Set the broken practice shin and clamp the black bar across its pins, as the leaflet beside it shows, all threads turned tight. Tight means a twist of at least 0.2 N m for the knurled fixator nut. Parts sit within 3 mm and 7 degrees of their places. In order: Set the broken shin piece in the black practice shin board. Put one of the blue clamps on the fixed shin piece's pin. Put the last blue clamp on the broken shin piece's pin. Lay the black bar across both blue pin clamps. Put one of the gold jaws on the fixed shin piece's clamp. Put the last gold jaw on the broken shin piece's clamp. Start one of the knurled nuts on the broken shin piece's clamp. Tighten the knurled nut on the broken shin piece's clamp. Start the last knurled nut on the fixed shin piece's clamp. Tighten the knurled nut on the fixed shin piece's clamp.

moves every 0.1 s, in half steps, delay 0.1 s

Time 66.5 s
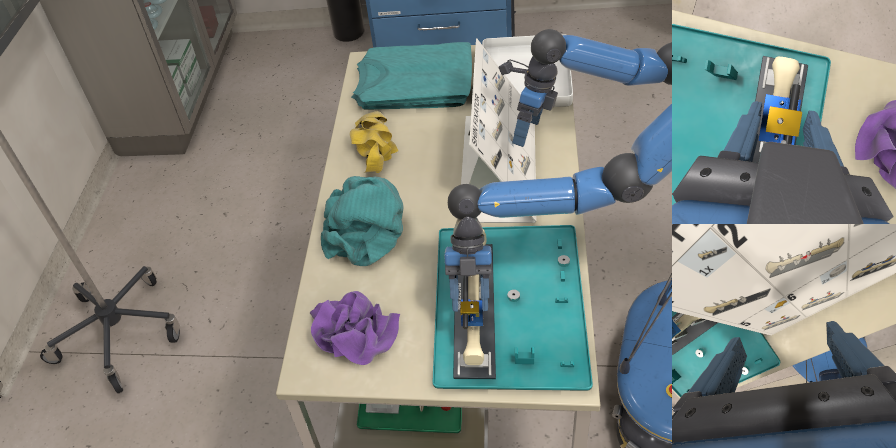C546 R560824620478597494548516586094e647796631 L513847513493585448401500512051e596790538

L541486536522488498500
L554504546527488499500
L558520551530486499500
L557530549532486498500
L554538549530486499500
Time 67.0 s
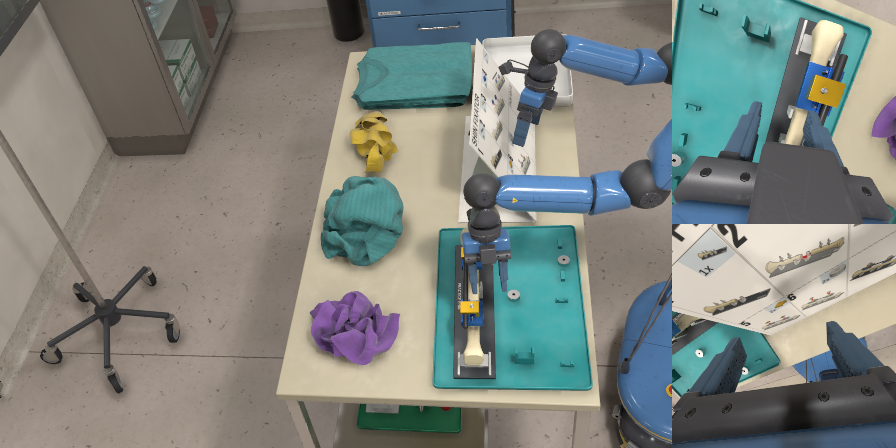C546 R561824620478597494548516586094e647796631 L525847524499595470400499501051e605795537

L550542547530484499500
L545546544530486502500
L539546536527488502500
L527538524521490501500
L515526516514494502500
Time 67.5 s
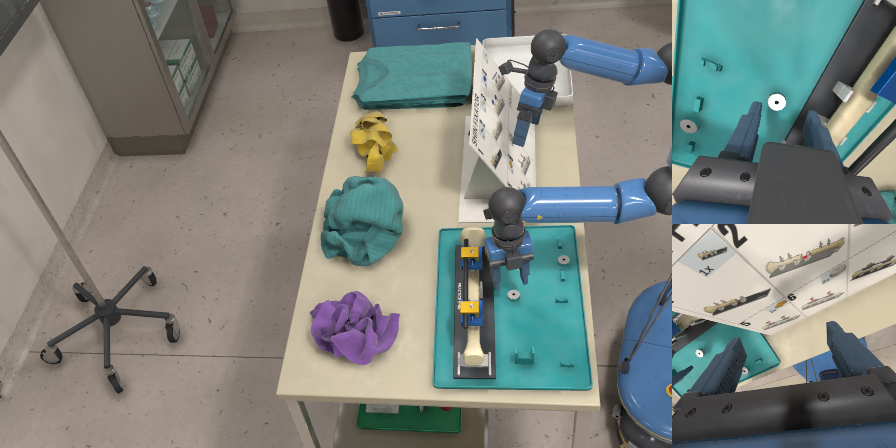C546 R561824620478597494548516586094e647796631 L538859536501600496401500488051e617800536

L506514508
hold
L500498500
hold
L502500499500500500496
